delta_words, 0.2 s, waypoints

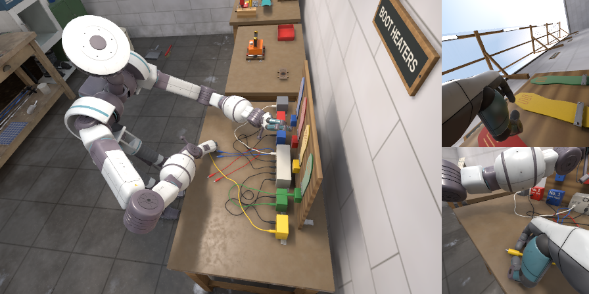R -214 1127 887, -18 87 46, 93 0 38, 7, tips 25 38 133, 26 77 135, 9 54 93. L 216 803 713, 84 -16 -52, 45 73 51, 11, tips 24 -36 133, 26 -80 136, 9 -54 93. Base. Camera 1127, -9 78 62, 99 11 0

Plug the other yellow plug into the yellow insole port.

R right 1 down 3 away 1 tipaway 0 close 4t499502501i501495500m500500500 L right 1 open 1m500500500
